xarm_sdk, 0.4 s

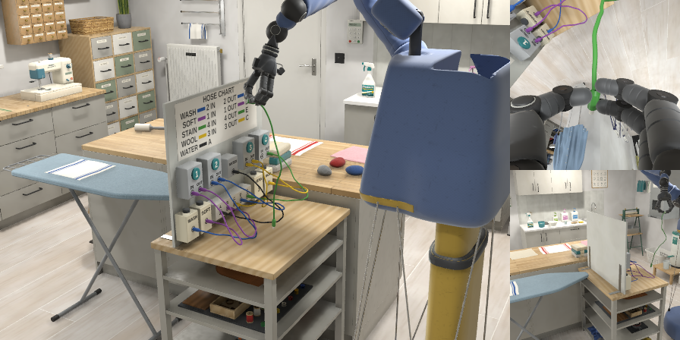R 597 109 645, 19 36 -92, -88 47 0, 4, tips 0 -15 159, 15 9 162, -15 13 161. Base. Camera -577 1976 1134, 50 -80 -32, -85 -52 -2
arm.set_servo_cartesian([597.3, 109.2, 644.6, -180.0, 23.8, -117.8])
arm.set_gripper_position(21)
arm.move_thumb(0.0, -15.5, 158.9)
arm.move_index(15.2, 9.0, 161.8)
arm.move_middle(-15.2, 12.6, 160.6)
base.move(0.0, 0.0, 0.0)

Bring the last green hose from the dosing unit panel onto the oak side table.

arm.set_servo_cartesian([579.5, 87.5, 623.6, -180.3, 23.7, -94.2])
arm.set_gripper_position(0)
arm.move_thumb(0.0, -6.1, 153.9)
arm.move_index(15.2, -0.9, 155.9)
arm.move_middle(-15.2, 5.1, 157.0)
base.move(0.0, -0.1, 0.0)
